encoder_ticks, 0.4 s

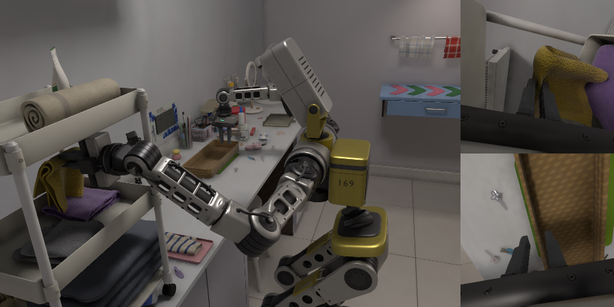R joints 119 51 -119 78 108 -88 -67, 506 -353 868, 1 0 -100, 100 -2 1, 25. L joints 109 87 -69 78 99 -47 -104, 502 583 1164, 99 -2 -11, -11 0 -99, 8. Torso joints 236. Base. Camera -159 1219 1492, 35 -86 -37, -93 -36 -6
3399,2632,699,2934,3278,1046,1285,25,3284,3039,1267,2932,3178,1514,862,8,236,0,0,2048

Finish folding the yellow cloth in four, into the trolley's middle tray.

3399,2632,699,2934,3278,1046,1285,25,3283,3042,1268,2935,3172,1496,866,6,236,0,0,2048
